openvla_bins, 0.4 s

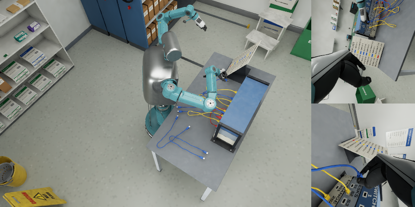R 579 -201 1822, 58 66 47, 53 -75 41, 2, tips 15 35 124, 16 59 125, 7 45 63. L 425 -666 1953, 45 19 87, -63 -63 46, 15, tips 15 -26 124, 15 -68 125, 6 -44 74. Base. Camera 2526, -9 -52 -85

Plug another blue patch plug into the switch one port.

174 147 119 129 130 133 1 129 133 125 129 125 125 128 128 128 128 128 128 128 128 128 40 128 128 128 128 128 128 128 128 128 128 128 128
